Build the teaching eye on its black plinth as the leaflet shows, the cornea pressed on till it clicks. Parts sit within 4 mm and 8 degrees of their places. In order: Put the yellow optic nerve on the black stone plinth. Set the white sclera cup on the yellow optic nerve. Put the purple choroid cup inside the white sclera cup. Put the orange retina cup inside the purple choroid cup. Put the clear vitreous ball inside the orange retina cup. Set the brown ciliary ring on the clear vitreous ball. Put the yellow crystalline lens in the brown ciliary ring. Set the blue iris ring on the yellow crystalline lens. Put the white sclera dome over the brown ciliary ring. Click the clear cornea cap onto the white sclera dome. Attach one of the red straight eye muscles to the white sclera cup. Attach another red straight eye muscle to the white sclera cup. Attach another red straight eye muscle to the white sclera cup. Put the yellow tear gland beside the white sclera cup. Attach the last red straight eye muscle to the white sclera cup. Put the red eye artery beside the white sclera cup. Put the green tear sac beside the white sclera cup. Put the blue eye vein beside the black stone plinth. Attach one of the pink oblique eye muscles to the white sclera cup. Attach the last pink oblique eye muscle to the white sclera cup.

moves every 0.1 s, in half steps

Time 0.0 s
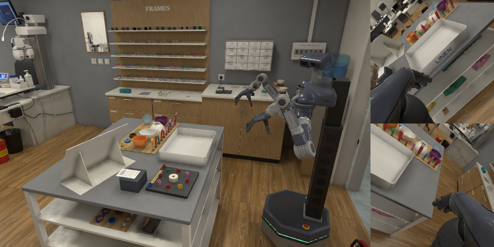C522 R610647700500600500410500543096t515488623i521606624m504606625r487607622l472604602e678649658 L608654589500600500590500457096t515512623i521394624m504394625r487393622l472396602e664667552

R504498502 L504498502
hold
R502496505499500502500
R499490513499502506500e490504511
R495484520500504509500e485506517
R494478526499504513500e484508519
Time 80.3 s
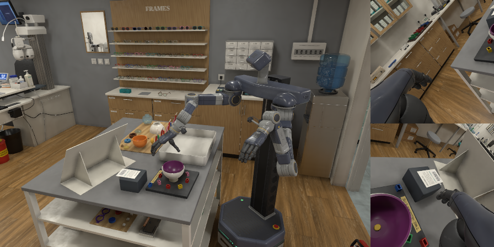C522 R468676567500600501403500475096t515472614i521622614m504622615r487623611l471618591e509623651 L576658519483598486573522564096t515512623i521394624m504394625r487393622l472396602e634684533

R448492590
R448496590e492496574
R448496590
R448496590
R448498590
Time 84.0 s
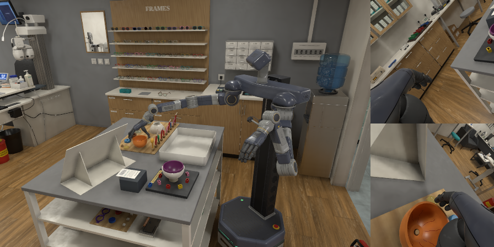C522 R414695656500600500403500475096t515478618i521614620m504614621r487611619l472604602e512638692 L575658519483598486573522564096t515512623i521394624m504394625r487393622l472396602e634684534

R502498500t500504502i500495503m500496503r500496503
Rt500504502i500495503m500495503r500495502l500499501
Rt500505503i500495503m500495503r500494501
Rt500504503i500494503m500494502r500494500
Rt500504502i500494502m500495501r500495500l500499501
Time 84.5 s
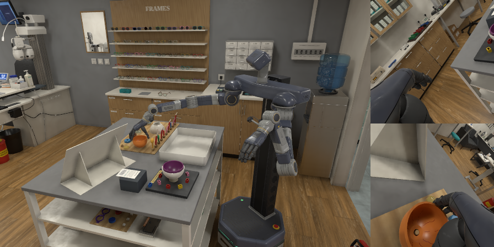C522 R414695656500600500403500475096t515484622i521607624m504606625r487603622l472602604e512638692 L575658519483598486573522564096t515512623i521394624m504394625r487393622l472396602e634684534

Rt500506502i500499500m500495500r500495500l500497502
Rt500502501m500494500r500495500l500496502
Ri500502499m500494500r500495500l500496502
Rt500505501i500499500m500498500r500501500l500501500
Rt500515504i499495502m500498501r500503500
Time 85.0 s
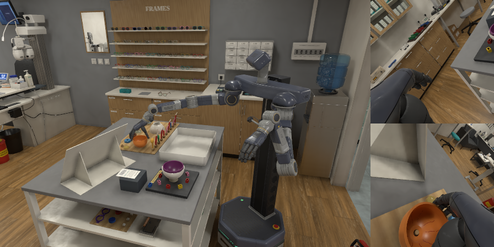C522 R414695656500600500403500475096t515486622i521606624m504603625r487598622l472598606e512638692 L575658519483598486573522564096t515512623i521394624m504394625r487393622l472396602e634684534

Rt500523505i499490503m500495501
Rt500522504i499490503m501492501
Rt500524504i500485504m501487500r500498500l500499500
Rr500496500
hold
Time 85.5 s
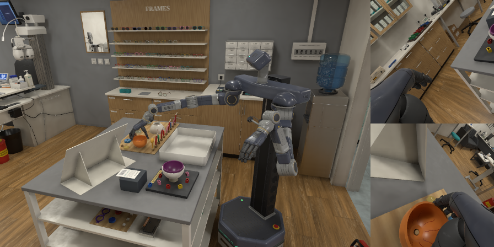C522 R414695656500600500403500475096t515489623i522605624m504603625r487599621l473594607e512638692 L575658519483598486573522564096t515512623i521394624m504394625r487393622l472396602e634684534

R502488500r500497501
R504468498
R506452484500498500500
R512450462
R516452436500498498500e490470476
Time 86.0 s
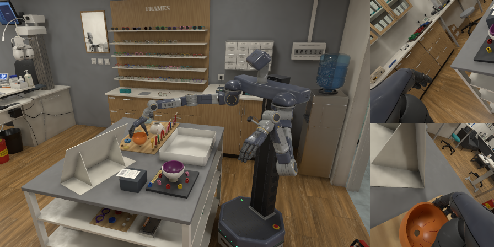C522 R415686650501600500403501474096t515488623i522605625m504603625r487598622l473594607e511634692 L575658519483598486573522564096t515512623i521394624m504394625r487393622l472396602e634684534

R522456416500496496500e484468462
R526460404500496494500e488472454
R530464402500498494500e490480450
R534468404500498496500e490482450
R538470404500498496500e490476448
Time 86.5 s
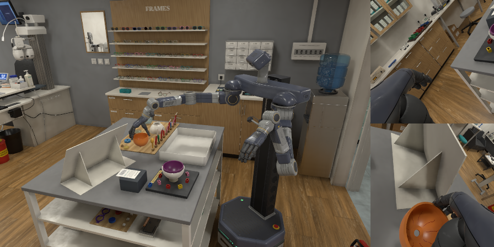C522 R423676624506600500404505472096t515488623i522605625m504603625r487598622l473594607e508627681 L575658519483598486573522564096t515512623i521394624m504394625r487393622l472396602e635684534

R542472404502498496500
R544474404
R548474406502500498500
R552476410i498488503m500489501r500499500
R554476410e502482444
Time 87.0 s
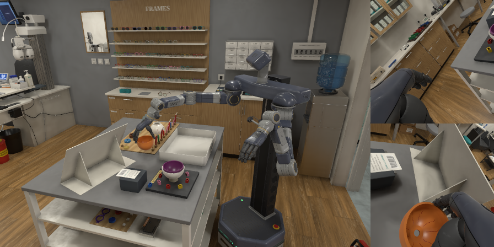C522 R435670598508600501405508471096t515488623i521605624m503603625r487598622l473594607e507622667 L575658519483598486573522564096t515512623i521394624m504394625r487393622l472396602e634684533

R556478412e504480444
R560480414502500500500e508482442
R564482416
R566482418
R568480420500502502500
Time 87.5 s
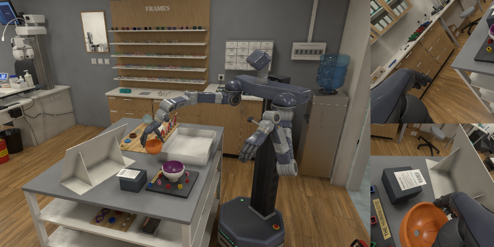C522 R452665574507600503404508472096t515488623i521605624m503603625r487598622l473594607e509618653 L576658519483598486573522564096t515512623i521394624m504394625r487393622l472396602e634684533

R572484422500502504500e516488442
R576486424500502506500e520486448
R578490428498502506500e520490446
R578494430498502506500e524492446
R574500438498502506500
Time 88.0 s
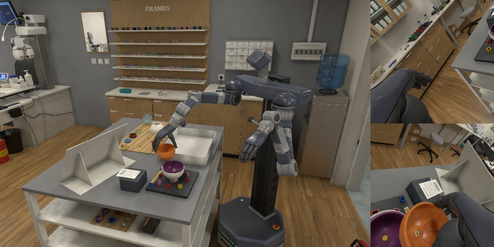C522 R472663553502600502404502474096t515488623i521605624m503603625r487598622l473594607e514615639 L576658519483598486573522564096t515512623i521394624m504394625r487393622l472396602e634684533

R566508450496502504500
R548522466
R528536484498500502500
R510546496
R502546502
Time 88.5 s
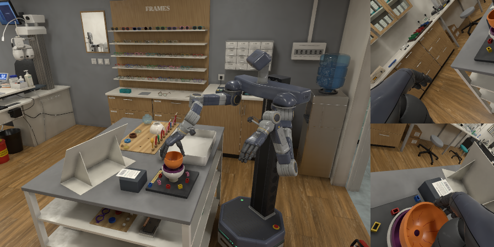C522 R481672546500600500403500475096t515488623i521605624m503603625r487598622l473595607e517619632 L576658519483598486573522564096t515512623i521394624m504394625r487393622l472396602e634684533

R502534502
R502514504
Rt499524504i500488503
hold
R502498502
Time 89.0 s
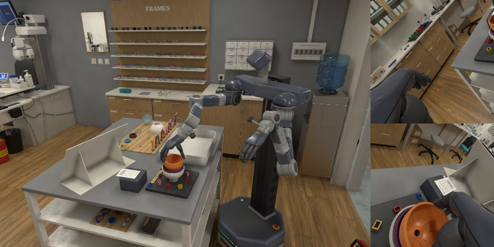C522 R481675546500600500403500475096t515488623i521605624m503603625r487598622l473595607e516621633 L576658519483598486573522564096t515512623i521394624m504394625r487393622l472396602e634684533

R500502502
R498506502498500500500
R498508504496500500500
R498508504494500498500e496502506
R498508504
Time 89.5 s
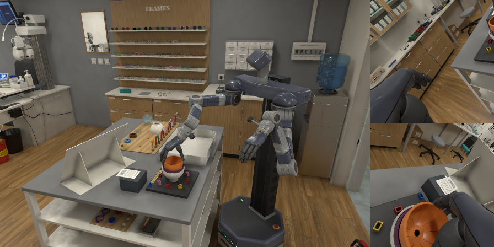C522 R480678546501600497403500474096t514488623i521605625m503603625r487598622l473595607e516622634 L576658519483598486573522564096t515512623i521394624m504394625r487393622l472396602e634684533

R500508504
R502510502
R500508502m502488501r501498500
R500508502
R500510504
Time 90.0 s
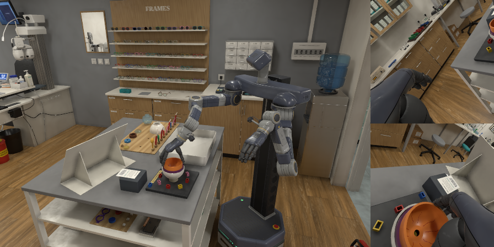C522 R480681546501600497403500474096t514488623i522604625m504603625r488598622l473596607e516623634 L576658519483598486573522564096t515512623i521394624m504394625r487393622l472396602e634684534

R502510504
R502510504
R502508502
R500508502
R502508502
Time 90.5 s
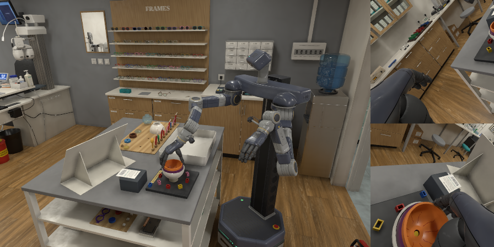C522 R480683546500600497403500474096t514488623i522604625m504603625r488598622l473596607e516625634 L576658519483598486573522564096t515512623i521394624m504394625r487393622l472396602e634684534

hold
R502498502t501523505i498489503m500488501
hold
hold
hold
hold
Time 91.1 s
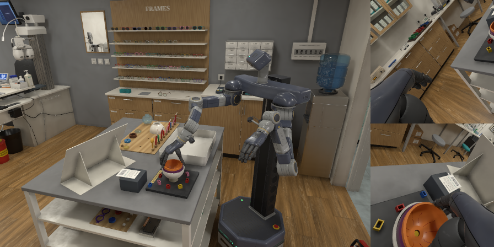C522 R480683546501600497403500474096t515488623i521605624m503603625r488598622l473596607e516625633 L576658519483598486573522564096t515512623i521394624m504394625r487393622l472396602e634684534

hold
R502500504t500513504i499494502m501494501r500499500l500501500
R502502504t500501500i500499500m500499500r500499500
R502500504t500499500i500501500m500501500r500501500
R502496504t500498499i500503498m500503500r500503500l500502499
R502488502t500497499i500505498m500505500r500505500l500503498
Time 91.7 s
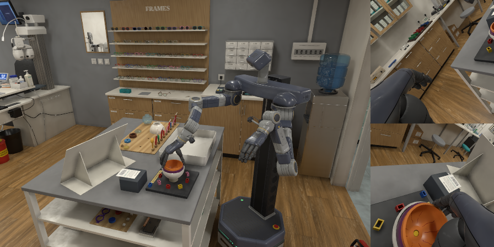C522 R480683546500600497403500474096t515485622i521605624m504604625r487599622l473597606e516625634 L576658519483598486573522564096t515512623i521394624m504394625r487393622l472396602e634684534

R500476502t500494497i500509495m500509497r500510498l500508496
R500472502t500492495i500512493m500509495r500514495l500513492
R502476504t500495497i500509495l499511493
R502486504l499507495
hold
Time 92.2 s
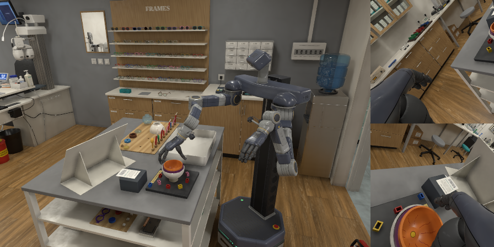C522 R480678546501600497403500474096t515478618i521613621m503614621r487614617l472609599e516623634 L576658519483598486573522564096t515512623i521394624m504394625r487393622l472396602e634684534

Rt500502500
hold
hold
Rl500501499
R500498504
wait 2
Rl499503498
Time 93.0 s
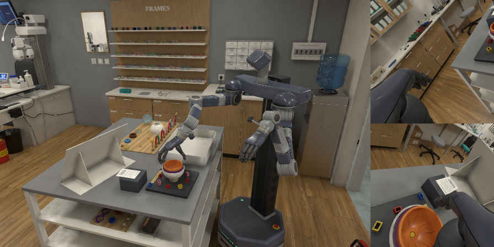C522 R480678546501600497403500474096t515480618i521613621m503615621r487614617l472609599e516623634 L576658519483598486573522564096t515512623i521394624m504394625r487393622l472396602e634684534

hold
hold
Ri501503498m501500500
Rt500502501i501501499m501498501r500492503l500499501
Rt500505503i502497501m502496502r500465501l502479510
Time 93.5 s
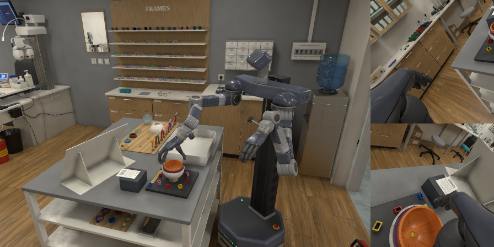C522 R480678546501600497403500474096t515480619i521611622m504614621r487610619l471611597e516623634 L576658519483598486573522564096t515512623i521394624m504394625r487393622l472396602e634684534

Rt500508504i502495502m502494504r501435479l505444504
Ri502496502m502494504r502437455l507431476
Rt500504502i501500500r503464455l506451456
Rr502490473l502483463
Rm500499500l501499481
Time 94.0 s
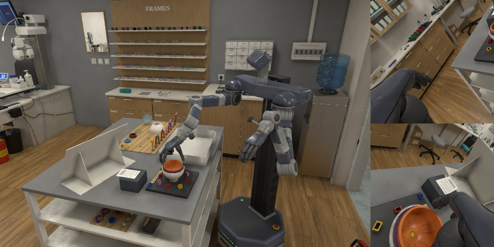C522 R480678546501600497403500474096t515487623i523606624m507607625r490540572l478539564e516623634 L576658519483598486573522564096t515512623i521394624m504394625r487393622l472396602e634684534

hold
Rr500500495l501500497
hold
R498498518500502500500t500508501i500488501m500492500l500500499
R496498540500504500500t500512501i500484501m500488500
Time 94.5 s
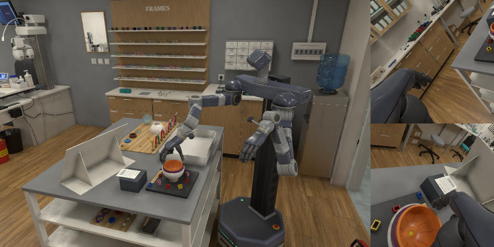C522 R480678547501600497403500475096t515489623i523603625m506605625r490540567l479539560e515623635 L576658519483598486573522564096t515512623i521394624m504394625r487393622l472396602e634684534

R492496566500506500500t500512501i500486501m500488500e476490556
R488494590500508500500t500511500i500495500m500488500 Le500500500
R484496604500510500500t500506500i500497500m500495500
R486494606500510500500t500504500m500495500
R486496606502510498500t500506500i500496500r500501499
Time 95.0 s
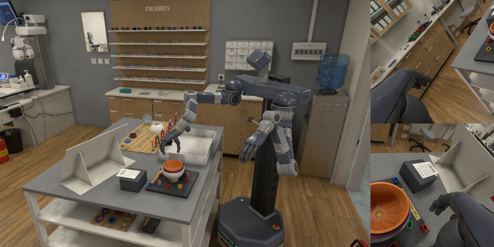C522 R476677571500600496402499483069t515505624i523589625m506589625r490540566l479539560e508620657 L576658519483598486573522564096t515512623i521394624m504394625r487393622l472396602e635684534

R486494604502510498500t500501500i500499500m500499500e492494588
R486496604500510500500e498492590
R486496606502510500500e504492590
R486496606502510498500r500500501e510494588
R486494606500510498500e516494586
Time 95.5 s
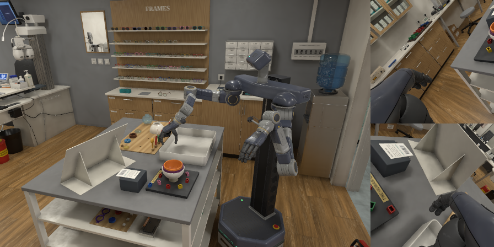C522 R471676602500600497400500493067t515506624i523587625m506588625r490540566l479539560e508618682 L576658519483598486573522564096t515512623i521394624m504394625r487393622l472396602e635684534

R484494604500510500500m500499500e522494586
R484494604502510500500e526496580
R486496604502510500500e532496580
R486496604502510500500e536496576
R486494604502510498500e540496572
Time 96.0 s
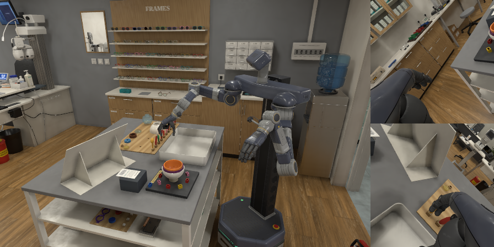C522 R467674631500600498400500503067t515506624i523587625m506587625r490540566l479539560e516617705 L575658519483598486573522564096t515512623i521394624m504394625r487393622l472396602e634684533

R486494604500510498500e544498568
R488496602500510500500e546500562
R488496598502510500500e548502560
R488494584502508500500e540500544
R492496564500506500500e532498532
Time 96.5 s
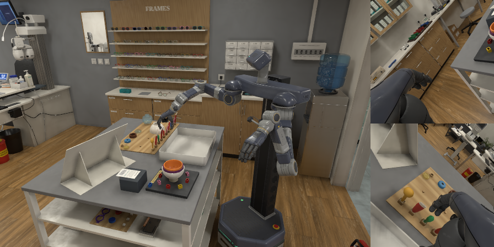C522 R463673657500600498401500511067t515506624i523587625m506587625r490540566l479539560e529617722 L576658519483598486573522564096t515512623i521394624m504394625r487393622l472396602e634684533

R496496540
R500498516
hold
hold
R502498500
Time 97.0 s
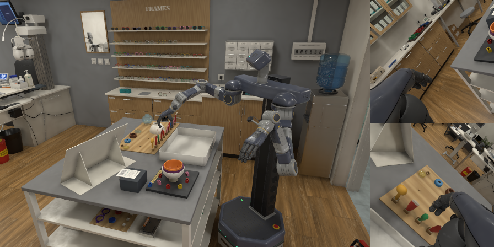C522 R463673660500600498401500512067t515506624i523587625m506587625r490540566l479539560e532617725 L575658519483598486573522564096t515512623i521394624m504394625r487393622l472396602e634684533

B498499501
B493497505
B485495511
B477491517
B469488522
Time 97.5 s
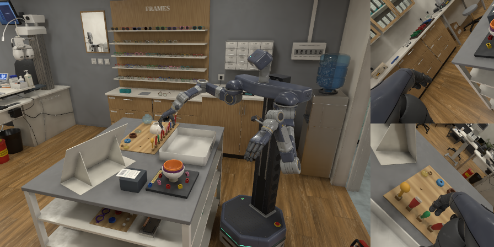C522 R467673660500600498400500508067t515506624i523587625m506587625r490540566l479539560e534617727 L585658523484598486571522567096t515512623i521394624m504394625r487393622l472396602e641684539

B462485527
B456483532
B451480536
B446478539
B442477542
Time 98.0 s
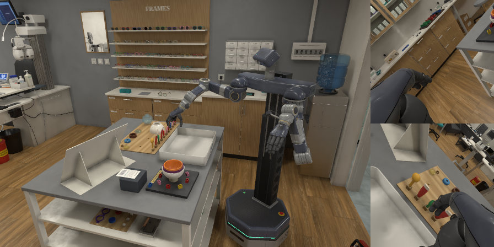C522 R481673662501600498400500495067t515506624i523587625m506587625r490540566l479539560e538616737 L616658542486598483561522576096t515512623i521394624m504394625r487393622l472396602e669684563

B439475544
B437474546
B436473547
B436473547
B436474547
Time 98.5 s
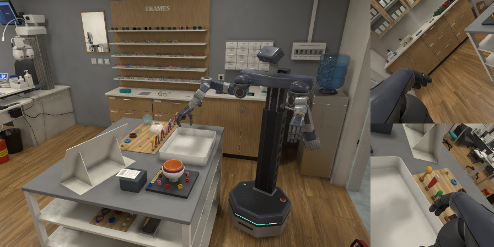C522 R499673667501600498403500477067t515506624i523587625m506587625r490540566l479539560e542617751 L654658574489598481547522586096t515512623i521394624m504394625r487393622l472396602e701684603

B438475545
B441476543
B445477540
B449479537
B454482534
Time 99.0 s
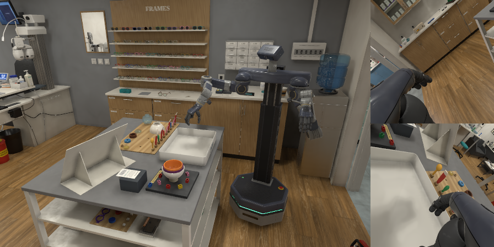C522 R514673675501600498407500462067t515506624i523587625m506587625r490540566l479539560e543617764 L681658606492598479533522592096t515512623i521394624m504394625r487393622l472396602e724684644

B460485529
B467487524
B474490519
B482493513
B490496507
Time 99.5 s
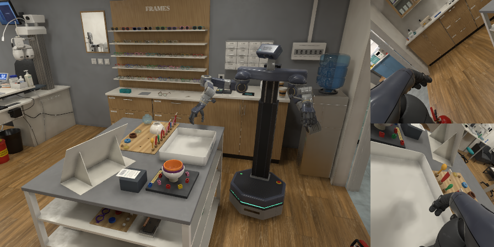C522 R521673679501600498410500455067t515506624i523587625m506587625r490540566l479539560e544617771 L693658624493597479526522594096t515512623i521394624m504394625r487393622l472396602e734684667

B496497504
B494491506
B487480511
B480469517
B474460522
